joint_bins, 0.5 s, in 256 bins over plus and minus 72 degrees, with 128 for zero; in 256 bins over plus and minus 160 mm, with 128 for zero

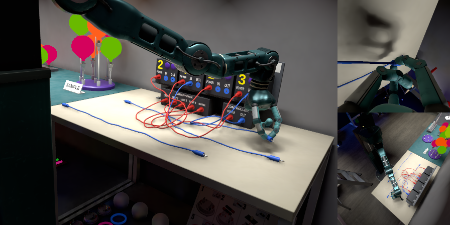R joints 31 60 38 5 -97 98, 525 -358 50, -36 -45 -82, -52 -64 57, 21, tips 0 30 107, 11 6 151, -12 7 150. Torso joints 567. Base. Camera -373 -567 367, 80 52 -29, 56 -82 8

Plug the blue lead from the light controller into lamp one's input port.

128 128 130 128 127 128 36 128 128 128 128 128 128 128 128 128 168 128 128 128
